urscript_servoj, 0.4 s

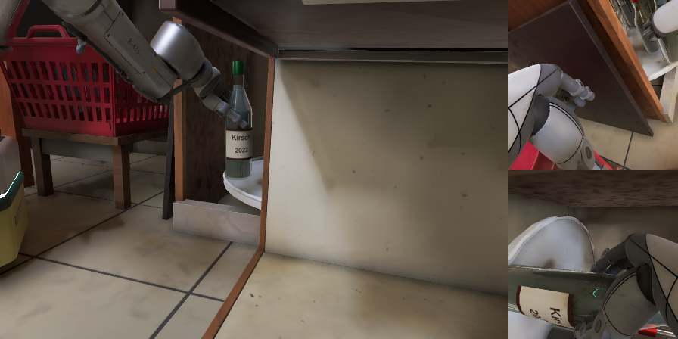R joints 40 40 -72 81 -10 -23 16, 736 -161 172, 71 -24 -66, 32 95 0, 54, tips 13 15 134, 26 86 135, 6 82 135, -11 79 131. L joints 11 -6 -31 132 -21 -111 21, 478 95 331, 0 0 -100, -100 0 0, 104, tips 9 10 133, 25 -112 135, 7 -113 135, -11 -113 131. Torso joints 292. Camera 395 -859 250, 47 85 -24, 88 -47 4
servoj([0.6970, 0.6966, -1.2483, 1.4107, -0.1772, -0.4032, 0.2792]) # right
rq_move(123) # right
set_thumb([0.013, 0.015, 0.134]) # right
set_index([0.026, 0.086, 0.135]) # right
set_middle([0.006, 0.082, 0.135]) # right
set_ring([-0.011, 0.079, 0.131]) # right
servoj([0.1944, -0.1104, -0.5370, 2.2959, -0.3711, -1.9297, 0.3706]) # left
rq_move(0) # left
set_thumb([0.009, 0.010, 0.133]) # left
set_index([0.025, -0.112, 0.135]) # left
set_middle([0.007, -0.113, 0.135]) # left
set_ring([-0.011, -0.113, 0.131]) # left
set_torso([0.292])

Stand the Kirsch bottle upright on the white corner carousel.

servoj([0.8746, 0.5371, -1.3818, 1.0323, -0.0294, -0.0880, 0.2398]) # right
rq_move(160) # right
set_thumb([0.016, 0.061, 0.120]) # right
set_index([0.023, 0.057, 0.128]) # right
set_middle([0.006, 0.066, 0.131]) # right
set_ring([-0.011, 0.074, 0.130]) # right
servoj([0.1939, -0.1107, -0.5374, 2.2976, -0.3715, -1.9306, 0.3705]) # left
